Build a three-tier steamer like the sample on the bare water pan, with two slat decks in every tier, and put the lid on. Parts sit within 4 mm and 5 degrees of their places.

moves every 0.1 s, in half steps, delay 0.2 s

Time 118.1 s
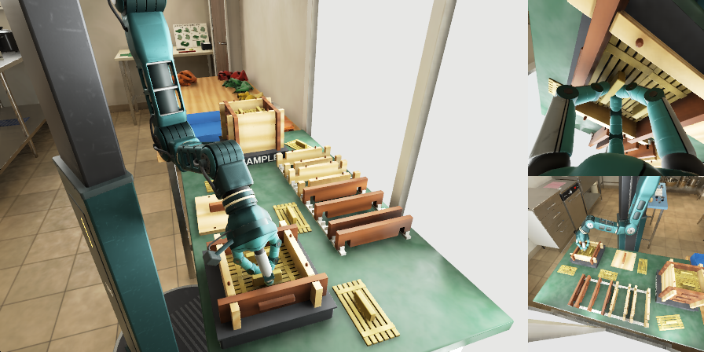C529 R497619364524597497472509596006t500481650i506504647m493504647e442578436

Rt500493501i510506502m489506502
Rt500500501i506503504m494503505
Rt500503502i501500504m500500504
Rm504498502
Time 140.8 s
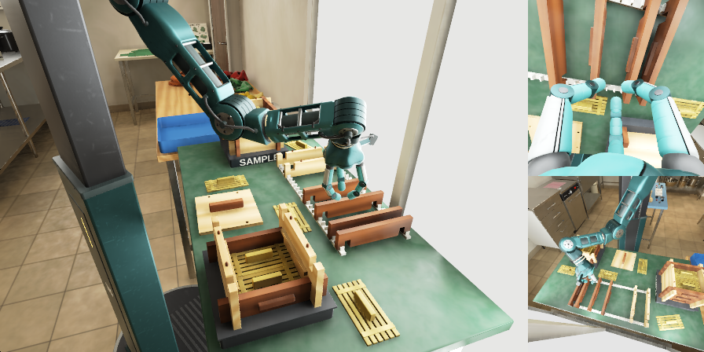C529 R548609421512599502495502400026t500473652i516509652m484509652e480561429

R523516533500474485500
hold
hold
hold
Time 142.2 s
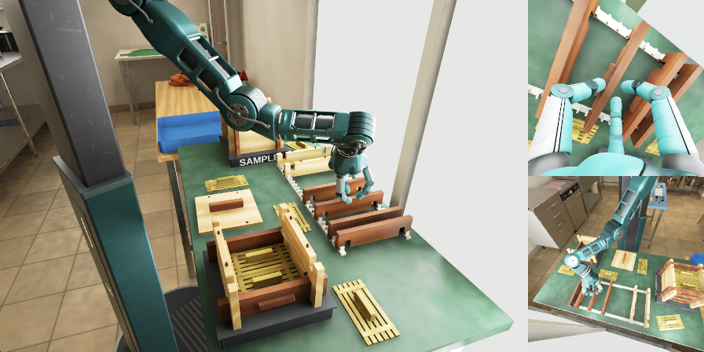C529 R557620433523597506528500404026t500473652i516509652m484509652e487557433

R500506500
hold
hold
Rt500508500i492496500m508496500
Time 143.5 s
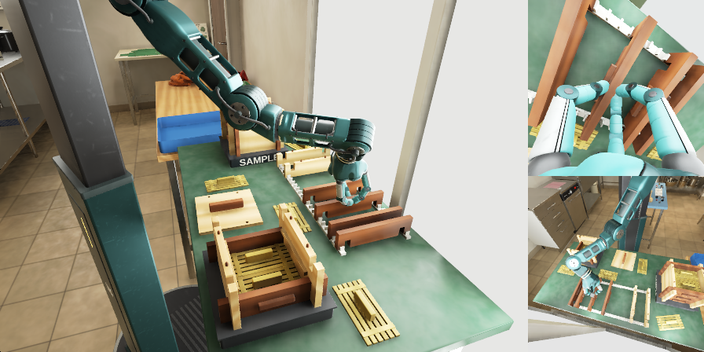C529 R557624433523597506528500404008t500480651i507504649m493504648e487556433

R500456498496500499500
R504436493475496494500
R510424486450492487500
R520430462439478478500
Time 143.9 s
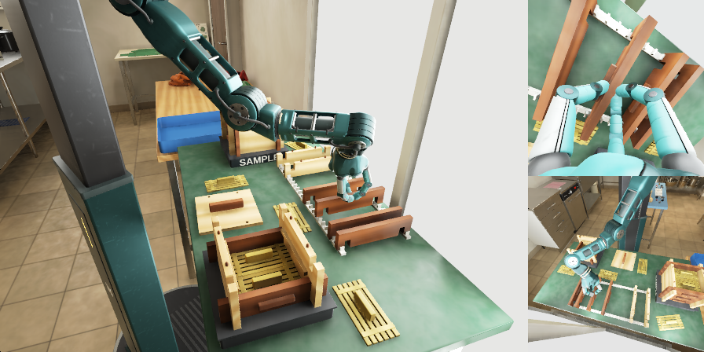C529 R558619432523597505528498404008t500480651i507504649m493504648e487557433

R530448429437456474500
R534472399442436477500
R533490380450426485500
R522488372457420499500
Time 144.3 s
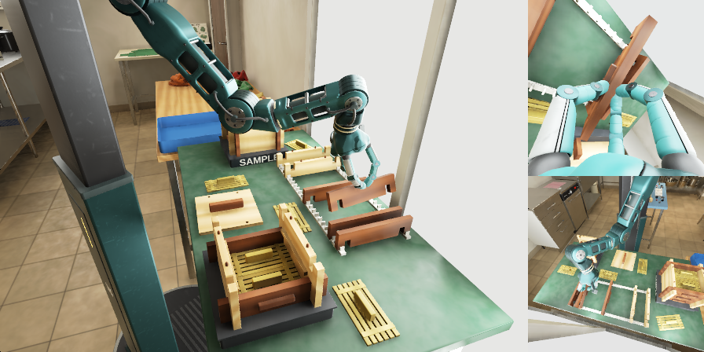C529 R561606425537590476537462415008t500480651i507504649m493504648e484561439

R508476372461420517500
R490464376463422532500
R474458382462426542500
R457450392465426547500
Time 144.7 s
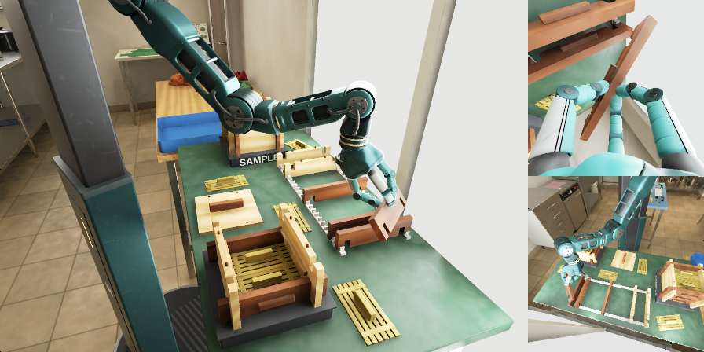C529 R567601396558578475573437472008t500480651i507504649m493504648e486556430

R442440403469426550500
R426432417475426551500
R416428433482426553500
R404436447490426555500
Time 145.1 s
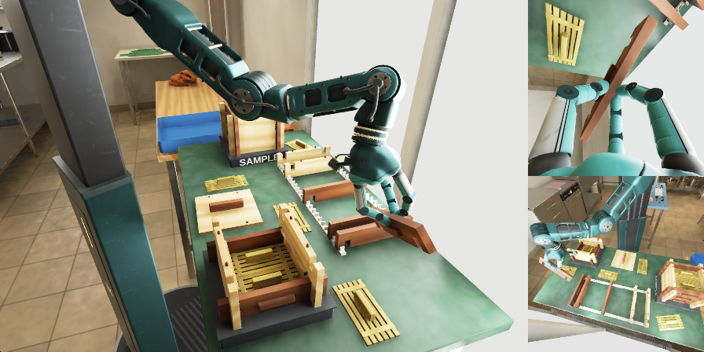C529 R559591373542589483588465533008t500480651i507504649m493504648e492545419

R395448457496426557500
R385472465499424553500
R380494467500420549500
R379522473505418545500
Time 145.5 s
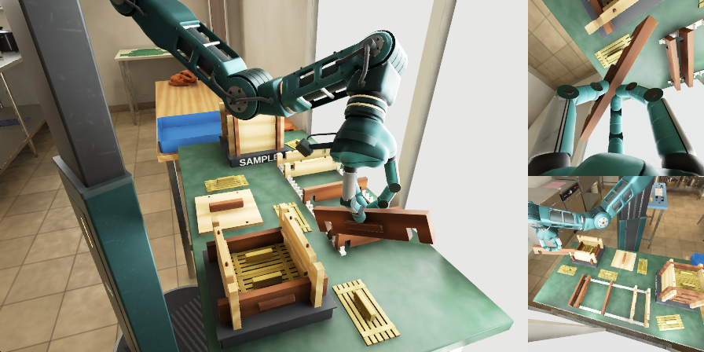C529 R537577360511599491562500578008t500480651i507504649m493504648e490543413

R384544479510418542500
R402556487513424530500
R427556494514436516500
R457538497511460505500
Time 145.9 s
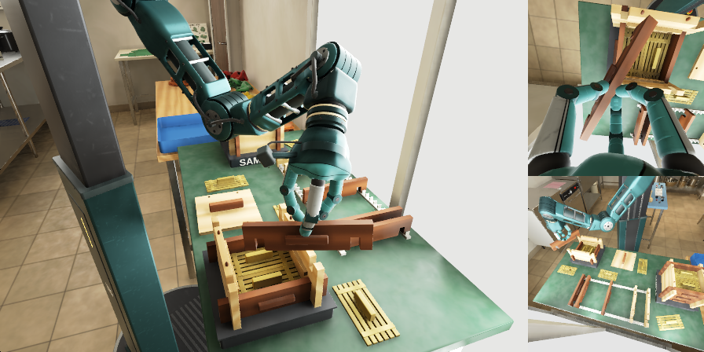C529 R511581354482598492504509600008t500480651i507504649m493504648e477556414

hold
hold
R502500500
hold
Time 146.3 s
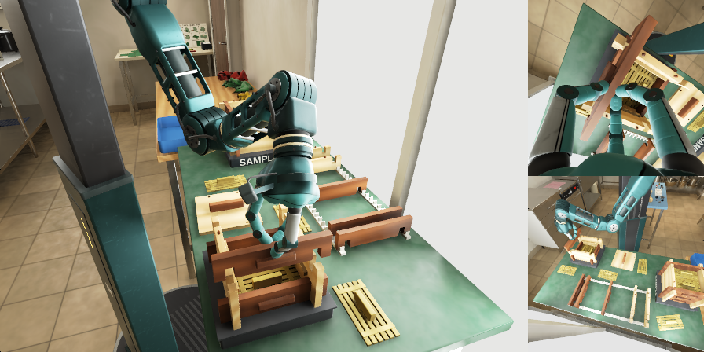C529 R500589353478597493473500596008t500480651i507504649m493504648e467563416

hold
hold
hold
R500506500
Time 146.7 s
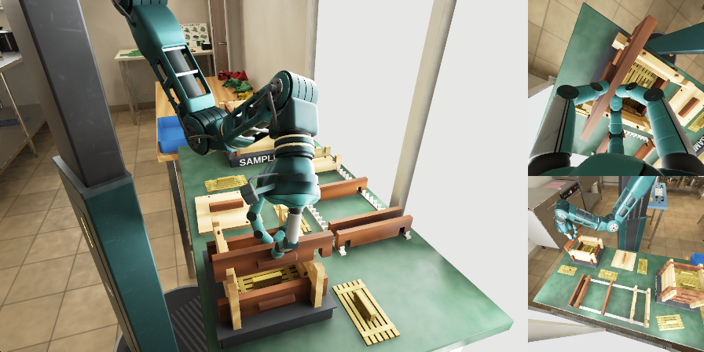C529 R501589354478597493473500596008t500480651i507504649m493504648e467563416

R498512500
R498522500
R498528500
R500526500498498500500
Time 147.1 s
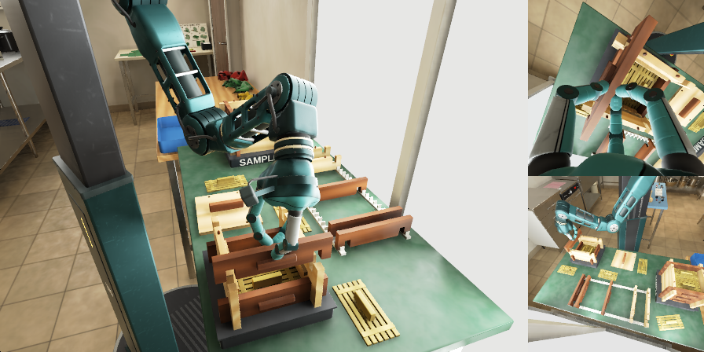C529 R501591353478597493473500596008t500480651i507504649m493504648e467564416

R500522502
R500518502
R500516500
R500520498
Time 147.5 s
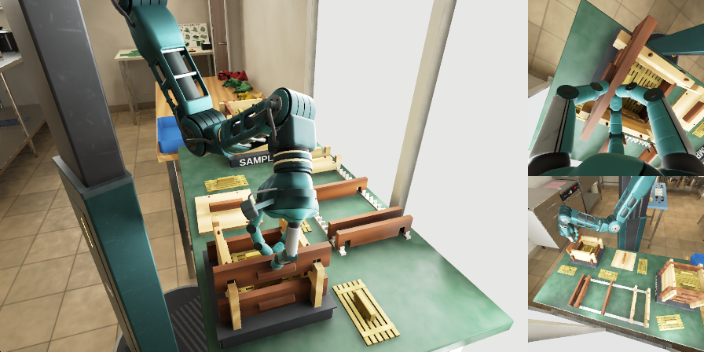C529 R500596353478597493472501596008t500480651i507504649m493504648e465565418

R500526500
R500524500
R500520500
R500512500
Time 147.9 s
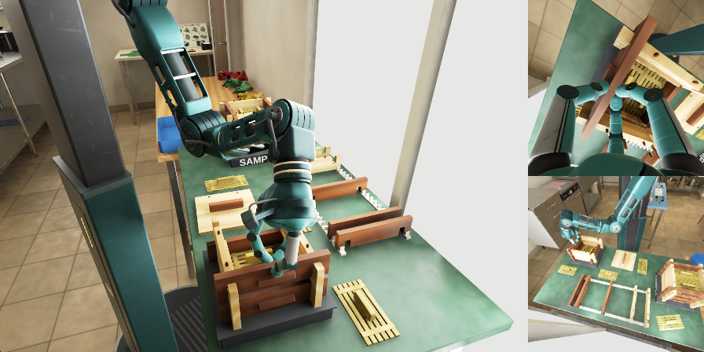C529 R500601353478597493472501596008t500480651i507504649m493504648e464566419

hold
hold
Rt500490500i507504499m493504499
Rt500486499
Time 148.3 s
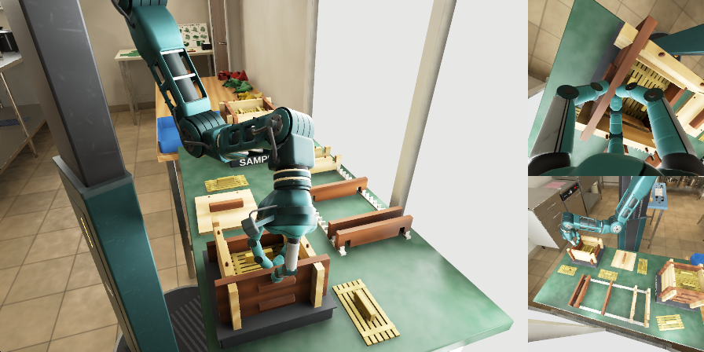C529 R500603353478597492472501596008t500480651i507504649m493504648e464567419

Rt500487499i507504499m493504499
Rt500492500i509505501m491505501
Rt500502501i506503503m495503503
Rt500506502i502501504m499501504
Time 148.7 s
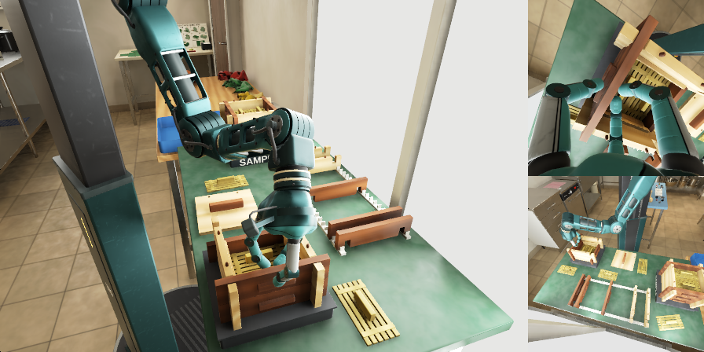C529 R500604353478597492472501596024t500468651i512507647m488507647e464567419

Ri498499503m503499503
Ri498499503m502499503
Ri498499501
hold
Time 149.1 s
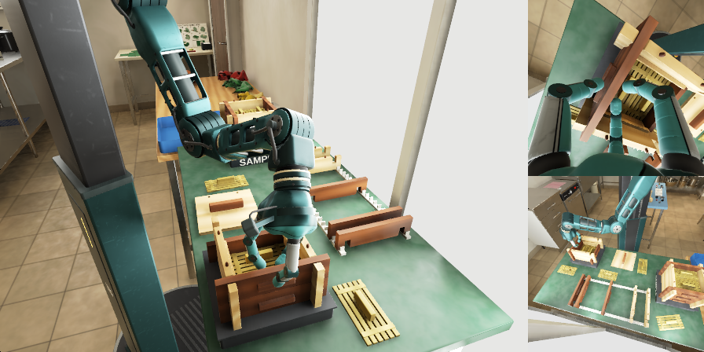C529 R500604353478597492472501596030t500470652i518510651m483510650e464567419

hold
R500480502
R503460505500500498500
R528446521501500488500
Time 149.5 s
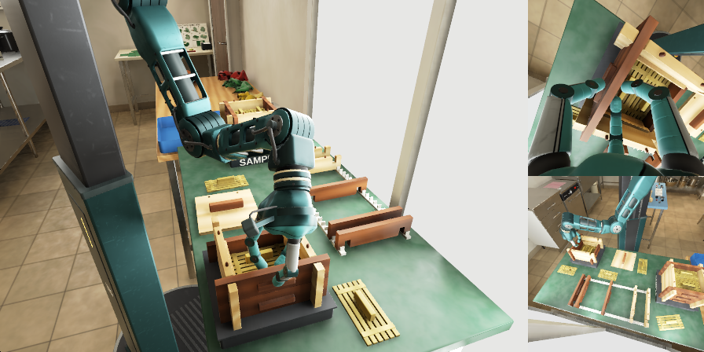C529 R500603353478597493472501596026t500472652i515509652m484509652e464567419

R553446544501500480500
R576466565503500478500
R590494577507498479500
R595516580508498484500
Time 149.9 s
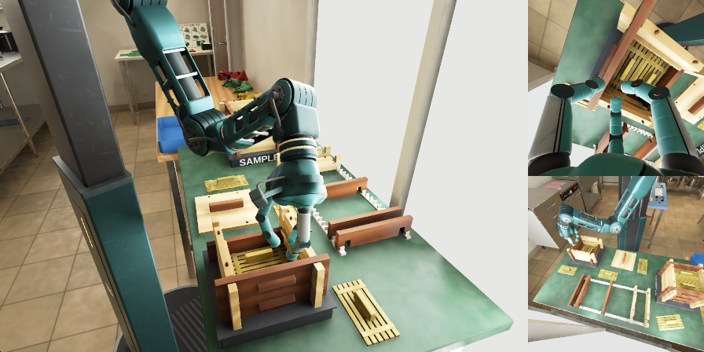C529 R509592360488599493472504596026t500472652i515509652m484509652e466566420

R596532578507498487500
R594540578504498491500
R592544577504500493500
R591548579506500493500
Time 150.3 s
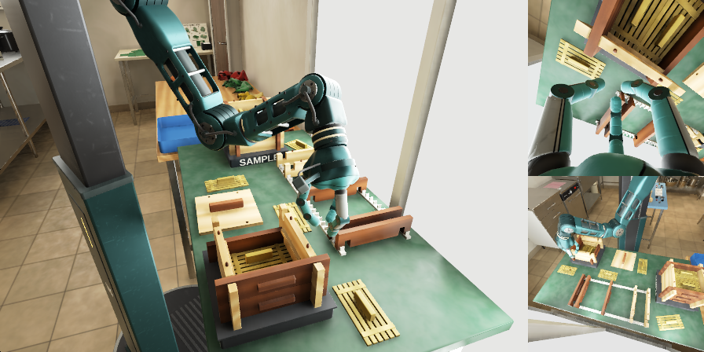C529 R527596375498600498471502596026t500472652i515509652m484509652e472565426

R591548579504500493500
R590548577504500493500
R586548574502500490500
R574540564503500488500
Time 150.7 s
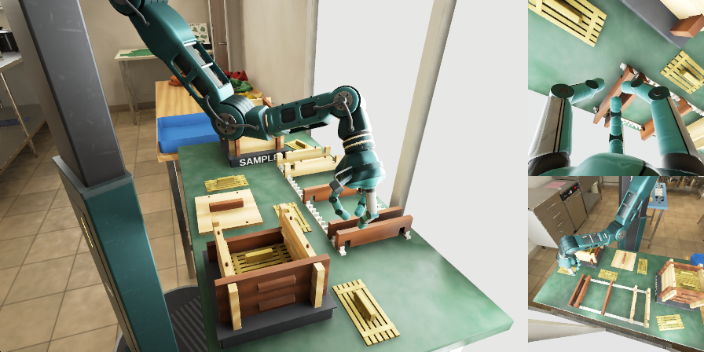C529 R550607394503600501471500596026t500472652i515509652m484509652e480562432

R557530550503500488500
R530516526
R508506508501500496500
hold
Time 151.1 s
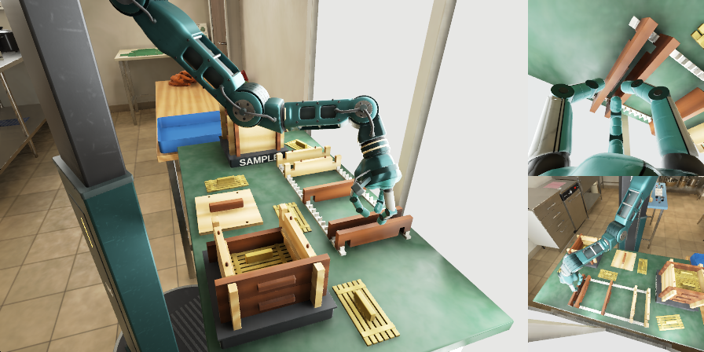C529 R564615406510600503471500596026t500472652i515509652m484509652e489556437

hold
hold
hold
R500514500
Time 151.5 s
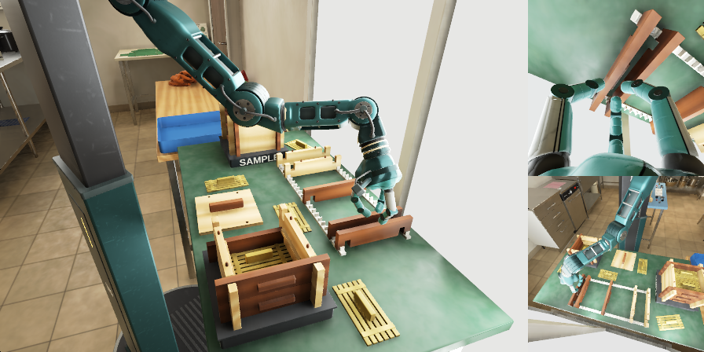C529 R565616407511599503471500596026t500472652i515509652m484509652e489556438

R498528500
R499530498
R500526498
R500520500
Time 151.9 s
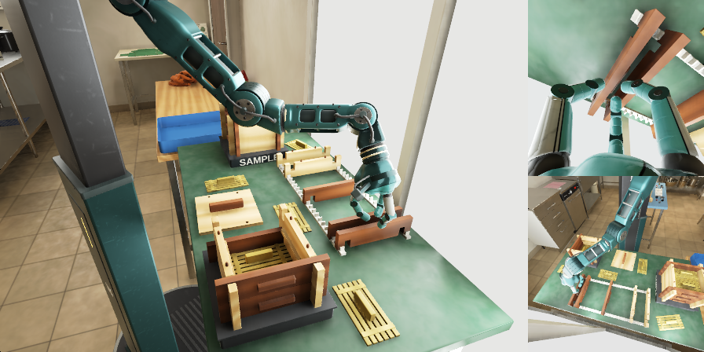C529 R565620407511599503471500596026t500472652i515509652m484509652e489556438

R500514502
hold
R500502500
hold
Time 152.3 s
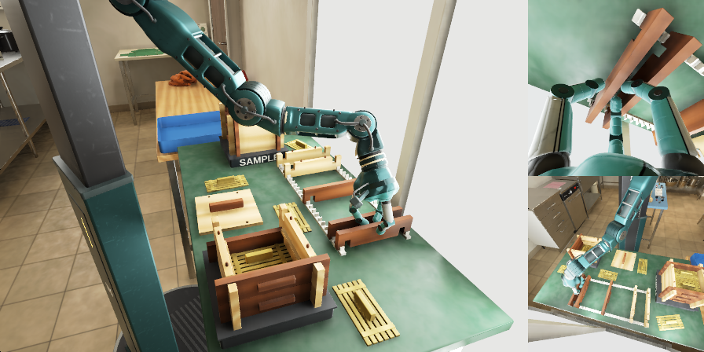C529 R565624407511599503471500596026t500472652i515509652m484509652e490555437

hold
Rt500510500i492495499m508496500
Rt500517497i484491491m516491491
Rt500525489i484491491m516491491
Rt500528482i493496497m515491490
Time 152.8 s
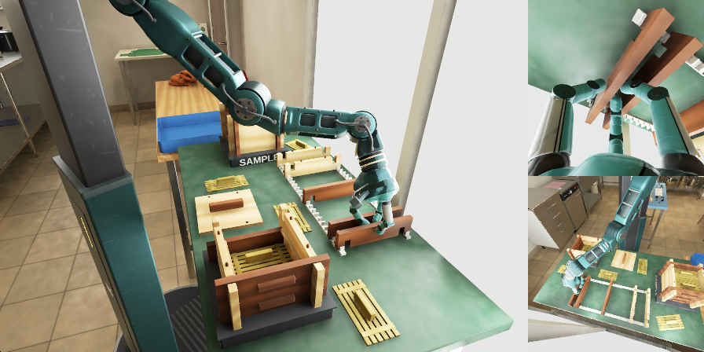C529 R565624407511599503471500596017t500477653i512507652m487507653e490555437

Ri485492489m515491489
Rt500528483
Rt500527484
hold
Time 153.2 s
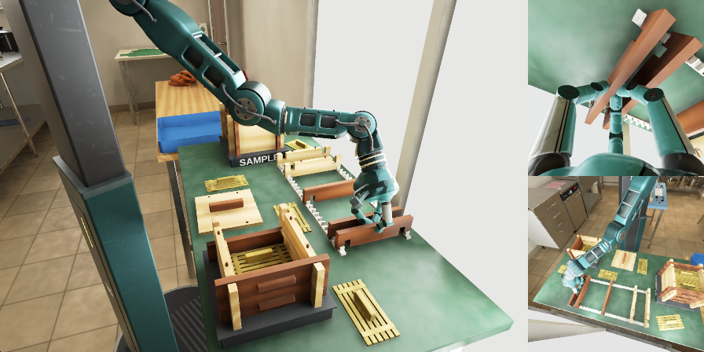C529 R565624407511599503471500596008t500480652i507504649m493504649e490555437

hold
R500478500
R498456500500500498500
R483446494498490493500
R466444487493476488500
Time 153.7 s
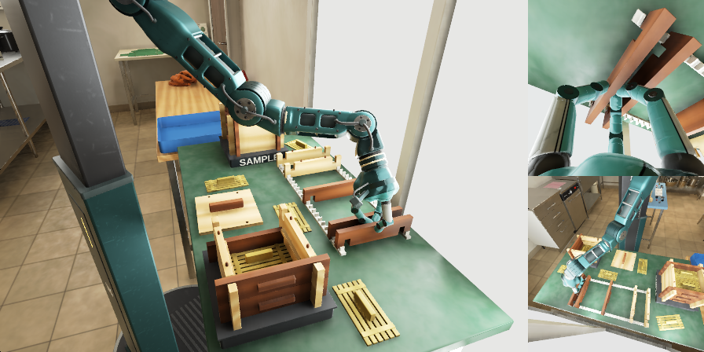C529 R565622407511599503471500596008t500480652i507504649m493504649e490556437

R452440486489468485500
R438430482485458486500
R428422482480446491500
R414422480477448500500
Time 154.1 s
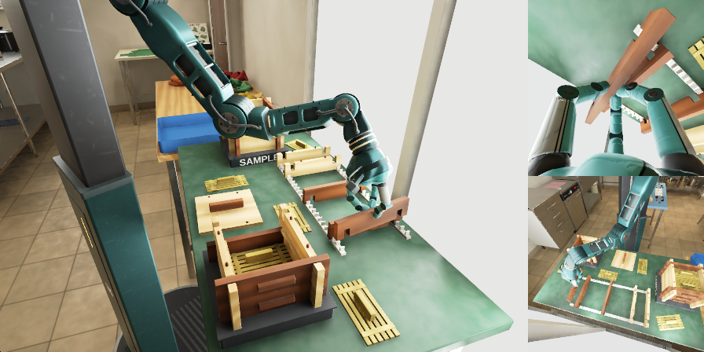C529 R561611405518598501461506592008t500480652i507504649m493504649e478565438

R400426479475456510500
R390438478481478512500
R384450479491502510500
R376462477504524509500
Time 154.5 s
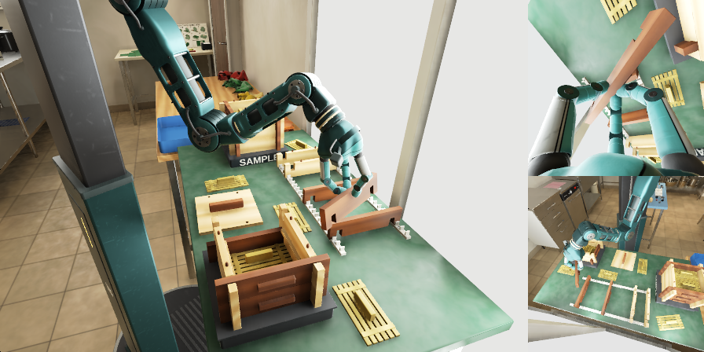C529 R541593401521597492429521567008t500480652i507504649m493504649e463573439

R373474474512540509500
R373488472518550509500
R375502472521556507500
R394522477522550503500
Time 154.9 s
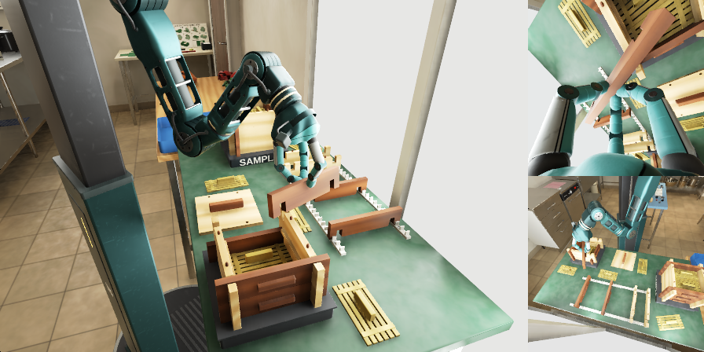C529 R518584396516598489434519573008t500480652i507504649m493504649e454576439

R420536484523542500500
R452530492516526500500
R482512497506510501500
hold
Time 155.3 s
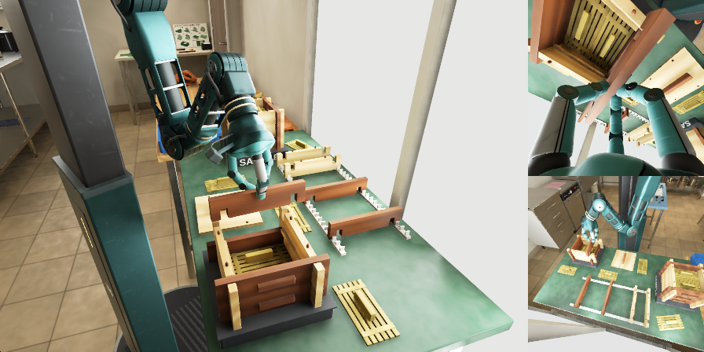C529 R492588391512599501468502595008t500480652i507504649m493504649e445578438

hold
hold
R500500500
hold
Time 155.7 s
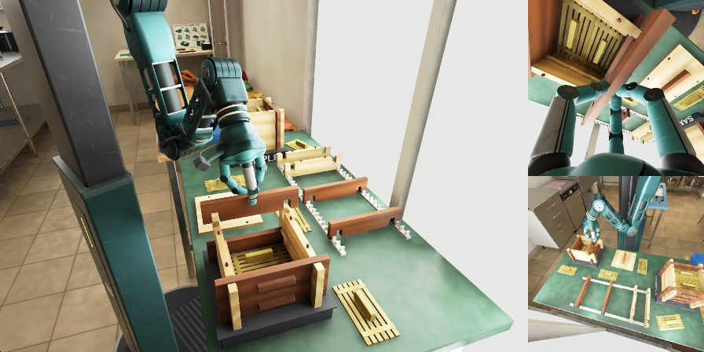C529 R489589391511599503473500596008t500480652i507504649m493504649e444578439

hold
R500506498
R501514496498500500500
R500522498
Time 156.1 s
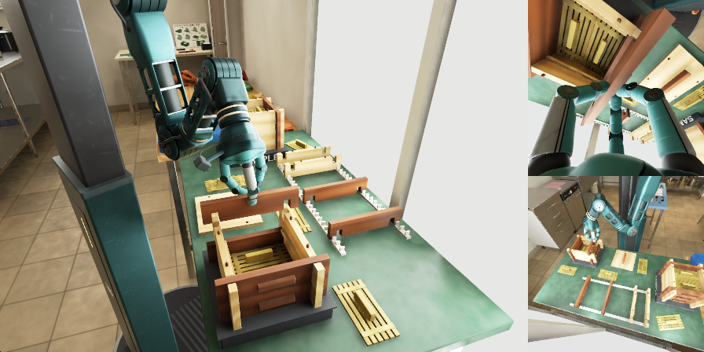C529 R489589391511599503473500596008t500480652i507504649m493504649e444578439

R500528500
R500526502
R500522502
R500518500
